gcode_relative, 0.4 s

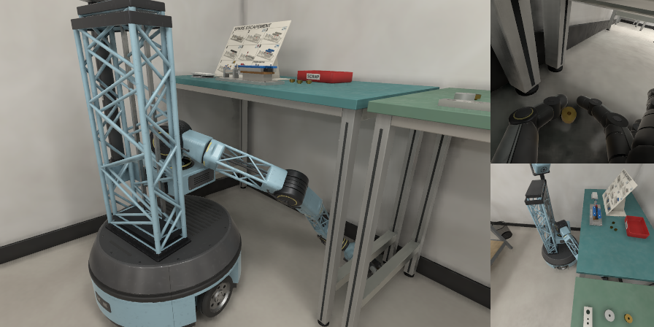R 627 -728 20, 16 -90 -42, -97 -22 11, 15, tips 0 -21 176, 30 126 155, 0 18 178, -30 124 157. Base. Camera -627 -881 951, 75 57 -35, 61 -80 1

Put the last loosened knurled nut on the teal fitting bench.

G91 G1 X-1.7 Y12.0 Z-0.1 A0.4 B0.3 C0.5 S15.5
